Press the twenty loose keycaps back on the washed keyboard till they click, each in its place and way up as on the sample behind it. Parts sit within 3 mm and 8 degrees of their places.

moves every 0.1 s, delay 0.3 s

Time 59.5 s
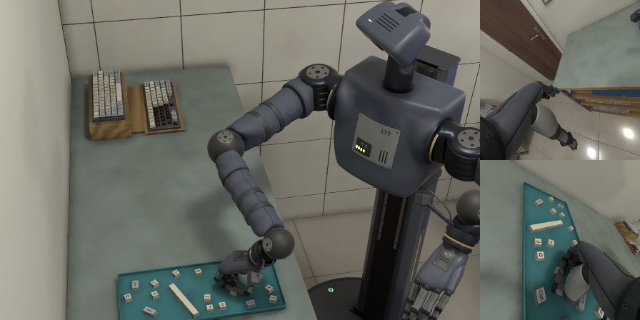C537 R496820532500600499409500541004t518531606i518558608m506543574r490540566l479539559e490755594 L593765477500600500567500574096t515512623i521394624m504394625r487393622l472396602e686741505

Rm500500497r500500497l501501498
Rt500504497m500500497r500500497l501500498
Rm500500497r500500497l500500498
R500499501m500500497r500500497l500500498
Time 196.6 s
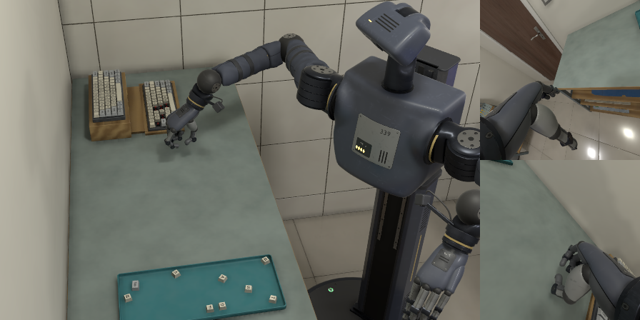C537 R456807660499600501413500451009t517530606i518564608m506543574r490540566l479539559e535754726 L593765477500600500567500574096t515512623i521394624m504394625r487393622l472396602e686742505

R514500447500493499500
R514500447499493499500
R514500447499493500500
R515499447500493500500
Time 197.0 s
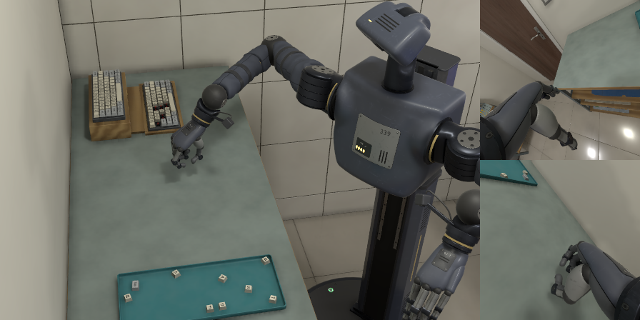C537 R462807637499600500419500442009t517530606i518564608m506543574r490540566l479539559e518753721 L593765477500600500567500574096t515512623i521394624m504394625r487393622l472396602e686742505

R515499446500493500500
R514500447500493500500
R514500447500493500500
R514500447499493500500
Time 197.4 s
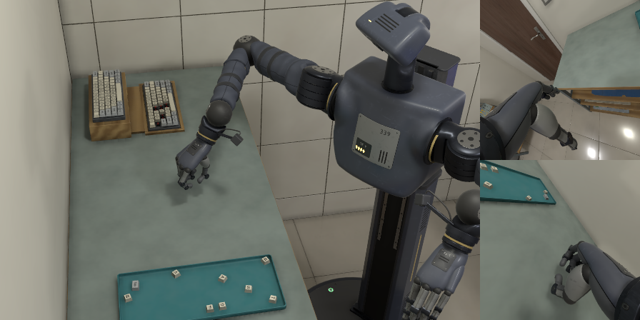C537 R468807613500600500426500433009t517530606i518564608m506543574r490540566l479539559e496746707 L593765477500600500567500574096t515512623i521394624m504394625r487393622l472396602e686742505

R515500447499493500500
R515500447500493500500
R514500446500493500500
R514501446499493500500e484491440
